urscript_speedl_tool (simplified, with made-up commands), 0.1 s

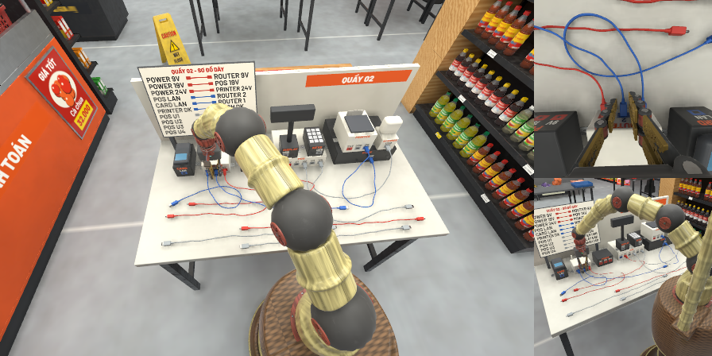R -239 885 654, 0 100 0, -99 0 -11, 24. Base. Camera 1734, 0 82 58, 100 0 0

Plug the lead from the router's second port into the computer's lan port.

speedl(in_tool([0.025, -0.001, -0.024, 0.00, 0.00, 0.00]), a=5)
rq_move(209)
set_base([0.000, 0.000, 0.00])
